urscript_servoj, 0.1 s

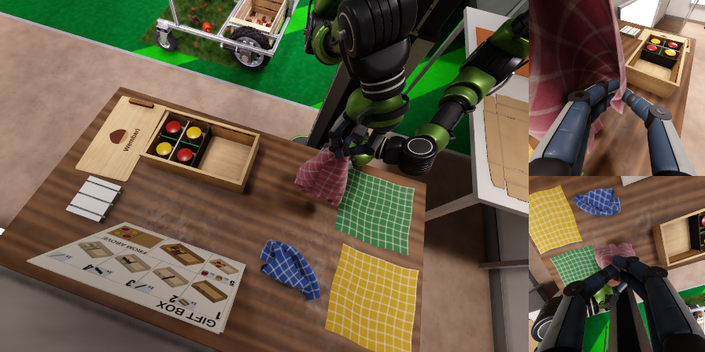R joints -13 7 127 32 -106 127, 476 -85 402, 16 -7 -98, -19 -98 4, 0, tips 0 -5 145, 12 3 146, -12 4 147. L joints -22 -8 93 67 -79 15, 421 -102 229, 46 -75 -47, -87 -50 -6, 0, tips 0 9 147, 12 -4 148, -12 -4 148. Torso joints 843. Base. Camera 777 -179 813, -41 -8 -91, -34 94 7
servoj([-0.2330, 0.1170, 2.2165, 0.5502, -1.8439, 2.2187]) # right
rq_move(255) # right
set_thumb([0.000, -0.005, 0.145]) # right
set_index([0.012, 0.003, 0.146]) # right
set_middle([-0.012, 0.004, 0.147]) # right
servoj([-0.3850, -0.1460, 1.6257, 1.1697, -1.3839, 0.2660]) # left
rq_move(255) # left
set_thumb([0.000, 0.009, 0.147]) # left
set_index([0.012, -0.004, 0.148]) # left
set_middle([-0.012, -0.004, 0.148]) # left
set_torso([0.843])
set_base([0.000, 0.000, 0.0000])

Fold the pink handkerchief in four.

set_thumb([0.000, 0.010, 0.137]) # right
set_index([0.012, -0.008, 0.141]) # right
set_middle([-0.012, -0.009, 0.140]) # right
set_thumb([0.000, 0.003, 0.144]) # left
set_index([0.012, 0.002, 0.145]) # left
set_middle([-0.012, 0.001, 0.145]) # left
set_base([0.000, 0.000, 0.0002])
